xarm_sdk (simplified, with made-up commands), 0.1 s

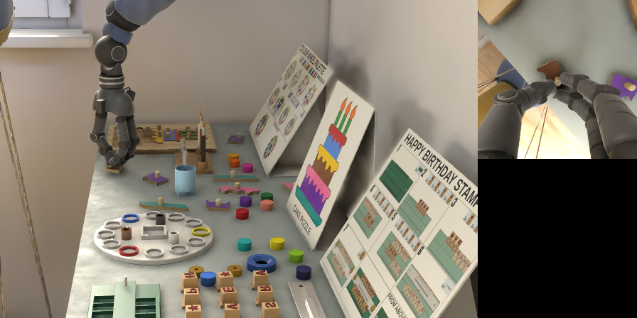R 396 28 37, 0 -1 -100, 72 -69 1, 2, tips 0 -14 176, 15 13 178, -15 8 176. Camera 292 -1867 648, 21 93 -31, 98 -21 2
arm.set_servo_cartesian([396.1, 27.8, 37.0, 179.7, 0.2, 46.4])
arm.set_gripper_position(8)
arm.move_thumb(0.0, -13.6, 176.2)
arm.move_index(15.2, 12.8, 178.2)
arm.move_middle(-15.2, 8.0, 176.2)

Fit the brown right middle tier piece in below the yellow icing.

arm.set_servo_cartesian([398.7, 32.4, 62.3, 179.8, 0.2, 42.9])
arm.set_gripper_position(0)
arm.move_thumb(0.0, -9.8, 174.7)
arm.move_index(15.2, 8.6, 176.8)
arm.move_middle(-15.2, 8.6, 176.6)
